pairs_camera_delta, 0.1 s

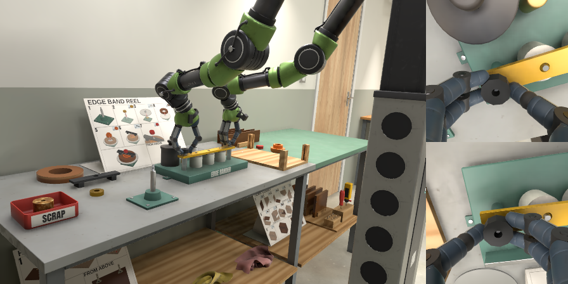R 71 -1 1439, -7 98 19, -69 9 -72, 20, tips 0 -19 144, 12 18 145, -12 18 145. L -101 27 1246, -7 98 19, 91 -2 42, 20, tips 0 19 143, 12 -17 145, -12 -18 145. Base. Camera 380, 5 -98 -19

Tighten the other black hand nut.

R: position x=+0 y=-1 z=-2 rotation rx=-2.3 ry=+40.4 rz=+6.8 grip=-14 thumb thumb_x=+0 thumb_y=+29 thumb_z=-15 index index_x=+0 index_y=-22 index_z=-9 middle middle_x=+0 middle_y=-23 middle_z=-10 | L: position x=+0 y=-1 z=-2 rotation rx=-2.8 ry=+40.3 rz=+7.1 grip=-15 thumb thumb_x=+0 thumb_y=-29 thumb_z=-15 index index_x=+0 index_y=+22 index_z=-9 middle middle_x=+0 middle_y=+23 middle_z=-9 | base forward=+0 left=+0 turn_left=+0.0
